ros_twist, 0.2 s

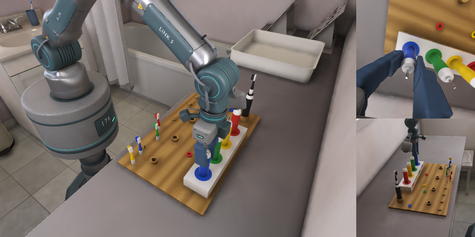R 635 -191 133, 1 1 -100, 30 95 2, 27. Camera 667 -603 616, -21 73 -65, 96 28 0

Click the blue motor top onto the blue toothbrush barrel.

twist: {linear: {x: 0.001, y: 0.001, z: -0.005}, angular: {x: 0.00, y: 0.00, z: 0.00}}
gripper: {position: 0.000}
